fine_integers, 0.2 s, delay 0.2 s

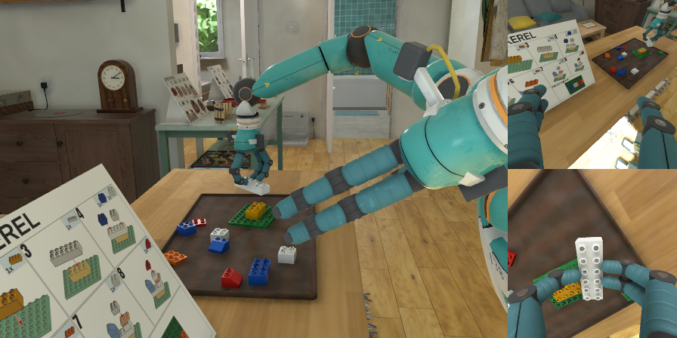R 375 -661 67, -1 0 -100, -82 -58 1, 25, tips 0 -23 130, 12 19 130, -12 19 130. L 426 86 281, 42 -70 -58, -86 -51 -2, 126, tips 0 75 145, 12 -74 147, -12 -74 147. Base. Camera 590 458 423, -19 -94 -27, -98 20 -3
37472,-66140,6718,27816,-14444,-151,2495,0,-2303,12991,1152,1904,13022,-1152,1899,13032,42639,8639,28057,21231,-12303,11124,12610,0,7514,14544,1152,-7410,14652,-1152,-7410,14652,0,0,0

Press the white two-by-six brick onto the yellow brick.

37549,-63863,8215,25275,-18542,-133,1003,0,-1065,12294,1152,823,12478,-1151,920,12588,42632,8640,28059,21232,-12303,11124,12610,0,7516,14543,1151,-7410,14652,-1151,-7410,14652,0,0,0
